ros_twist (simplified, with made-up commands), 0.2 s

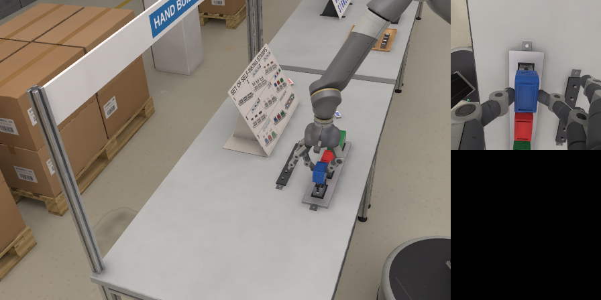R 589 -132 982, 0 0 -100, 78 -62 0, 30, tips 0 -27 175, 30 95 177, 0 26 178, -30 94 176. Base. Camera 1157 1015 2028, -17 -78 -60, -96 27 -7

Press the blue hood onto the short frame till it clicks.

twist: {linear: {x: 0.000, y: 0.000, z: 0.000}, angular: {x: 0.00, y: 0.00, z: 0.00}}
gripper: {position: 0.015}
thumb: {thumb_x: 0.000, thumb_y: 0.000, thumb_z: 0.000}
index: {index_x: 0.000, index_y: 0.000, index_z: 0.000}
middle: {middle_x: 0.000, middle_y: 0.000, middle_z: 0.000}
ring: {ring_x: 0.000, ring_y: 0.000, ring_z: 0.000}
cmd_vel: {linear: {x: 0.000, y: 0.000}, angular: {z: 0.00}}
